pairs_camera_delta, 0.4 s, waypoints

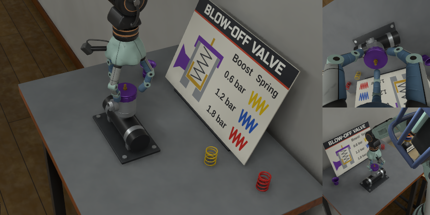R -90 -49 1159, -6 78 63, 40 -56 73, 64, tips 0 -41 146, 36 15 146, -34 22 146. Base. Camera 857, 5 -77 -63

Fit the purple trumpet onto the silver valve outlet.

position x=+6 y=-47 z=-2 rotation rx=+1.6 ry=-5.1 rz=-10.6 grip=+6 thumb thumb_x=+0 thumb_y=-3 thumb_z=+0 index index_x=+1 index_y=+6 index_z=+1 middle middle_x=-3 middle_y=-1 middle_z=+1 | base forward=+0 left=+0 turn_left=+0.0
